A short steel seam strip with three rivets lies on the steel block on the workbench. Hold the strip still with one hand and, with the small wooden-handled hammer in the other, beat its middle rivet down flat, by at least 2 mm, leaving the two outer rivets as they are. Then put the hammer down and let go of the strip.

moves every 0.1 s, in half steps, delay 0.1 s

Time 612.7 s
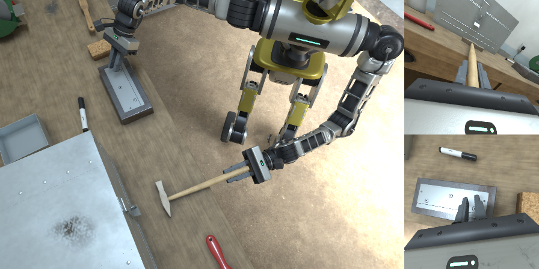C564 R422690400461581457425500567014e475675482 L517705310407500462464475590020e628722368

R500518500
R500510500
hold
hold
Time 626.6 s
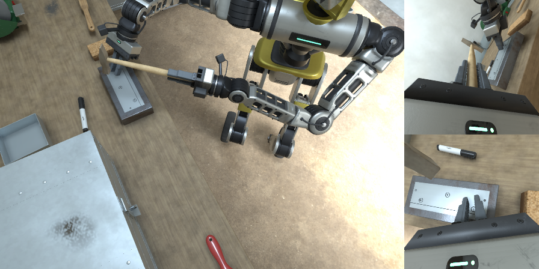C564 R422694400458579454425499567014e478676484 L472668379402487516491597523020e593698358

L524442498504502524500
L514592497496502476500
L497734497490500430500
L486600503496498472500
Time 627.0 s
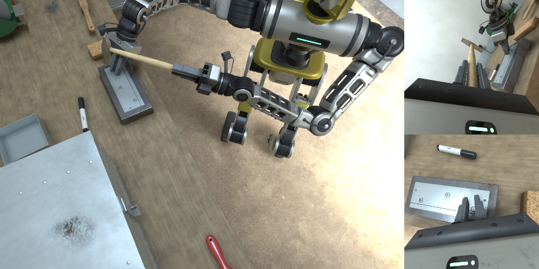C564 R422694400458579454425499567014e478676484 L476669379402487518491597522020e596700357

L481388515506500535500
L493340504508500543500
L512390489505500532500
L507594484496500472500
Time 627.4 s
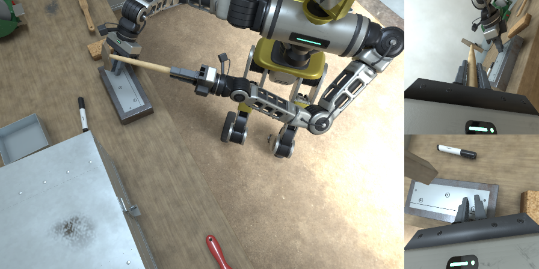C564 R422694400458579454425499567014e478676484 L474663380403481517485596523020e593700360

L496732493490500430500e536502471
L486600503496498472500e505500497
L481390515506500534500e469498526
L491338504508500543500e467486516
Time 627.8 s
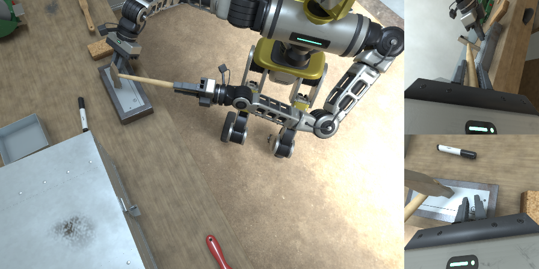C564 R422694400458579455425499567014e478676484 L475682379401498517501598520020e597701357

L512392489505500532500e491490496
L508594484496500472500e527504477
L497734495489500429500
L487598505495500470500
